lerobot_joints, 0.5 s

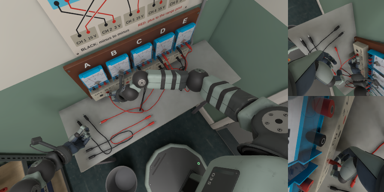R joints 52 27 124 81 54 44 72, 626 -103 58, 83 45 -33, -19 -32 -93, 0, tips 10 29 89, 15 47 92, 5 38 52, -8 36 47. L joints 80 42 93 82 48 -27 49, 551 66 167, 6 -100 -6, -5 -6 100, 12, tips 14 -22 90, 15 -56 92, 5 -37 62, -8 -33 55. Torso joints 760. Base. Camera 301 22 762, 22 -30 -93, -81 -58 -1
{"right_j1.pos": 52.0, "right_j2.pos": 27.4, "right_j3.pos": 124.0, "right_j4.pos": 81.1, "right_j5.pos": 54.1, "right_j6.pos": 44.4, "right_j7.pos": 71.7, "right_grip.pos": 1, "right_thumb_x.pos": 10.0, "right_thumb_y.pos": 29.5, "right_thumb_z.pos": 89.0, "right_index_x.pos": 15.3, "right_index_y.pos": 47.4, "right_index_z.pos": 92.3, "right_middle_x.pos": 5.1, "right_middle_y.pos": 37.7, "right_middle_z.pos": 52.3, "right_ring_x.pos": -8.3, "right_ring_y.pos": 36.0, "right_ring_z.pos": 46.6, "left_j1.pos": 79.9, "left_j2.pos": 41.6, "left_j3.pos": 93.3, "left_j4.pos": 82.0, "left_j5.pos": 48.0, "left_j6.pos": -26.8, "left_j7.pos": 48.8, "left_grip.pos": 14, "left_thumb_x.pos": 14.2, "left_thumb_y.pos": -22.4, "left_thumb_z.pos": 90.4, "left_index_x.pos": 14.5, "left_index_y.pos": -56.4, "left_index_z.pos": 91.6, "left_middle_x.pos": 5.3, "left_middle_y.pos": -36.7, "left_middle_z.pos": 62.0, "left_ring_x.pos": -8.3, "left_ring_y.pos": -33.4, "left_ring_z.pos": 55.3, "t1.pos": 760.0, "forward.pos": 0.0, "left.pos": 0.0, "turn_left.pos": 0.0}

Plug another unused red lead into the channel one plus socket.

{"right_j1.pos": 52.7, "right_j2.pos": 27.3, "right_j3.pos": 123.8, "right_j4.pos": 78.7, "right_j5.pos": 52.3, "right_j6.pos": 43.3, "right_j7.pos": 69.8, "right_grip.pos": 0, "right_thumb_x.pos": 16.6, "right_thumb_y.pos": 46.0, "right_thumb_z.pos": 80.0, "right_index_x.pos": 19.5, "right_index_y.pos": 29.5, "right_index_z.pos": 79.6, "right_middle_x.pos": 5.1, "right_middle_y.pos": 37.7, "right_middle_z.pos": 52.2, "right_ring_x.pos": -8.3, "right_ring_y.pos": 35.6, "right_ring_z.pos": 46.6, "left_j1.pos": 80.0, "left_j2.pos": 41.1, "left_j3.pos": 93.1, "left_j4.pos": 81.2, "left_j5.pos": 48.0, "left_j6.pos": -27.0, "left_j7.pos": 48.6, "left_grip.pos": 14, "left_thumb_x.pos": 14.3, "left_thumb_y.pos": -22.5, "left_thumb_z.pos": 90.4, "left_index_x.pos": 14.2, "left_index_y.pos": -57.2, "left_index_z.pos": 91.5, "left_middle_x.pos": 5.3, "left_middle_y.pos": -36.8, "left_middle_z.pos": 62.1, "left_ring_x.pos": -8.3, "left_ring_y.pos": -33.4, "left_ring_z.pos": 55.4, "t1.pos": 760.2, "forward.pos": 0.2, "left.pos": -0.1, "turn_left.pos": 0.0}
